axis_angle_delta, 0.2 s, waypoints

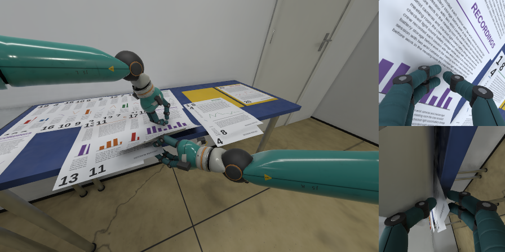R 481 96 754, 46 85 -26, -11 -23 -97, 16, tips 0 -17 145, 12 16 147, -12 16 147. L 638 101 769, 36 -24 -90, 77 -48 43, 2, tips 0 10 145, 12 -9 147, -12 -9 147. Base. Head 0 35. Camera 196 0 1042, 82 0 -57, 0 -100 0

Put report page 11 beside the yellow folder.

right position: 0.1 0.0 0.0; gripper: 0.7; thumb: 0.0 0.4 0.0; index: 0.0 -0.4 0.0; middle: 0.0 -0.6 -0.1
left position: -0.1 0.1 -0.2; rotation: 0.38 0.92 0.11 0.2; gripper: 0.7; thumb: 0.0 0.0 0.0; index: 0.0 -0.6 0.2; middle: 0.0 -0.3 0.1
base: 0.0 0.0 0.0
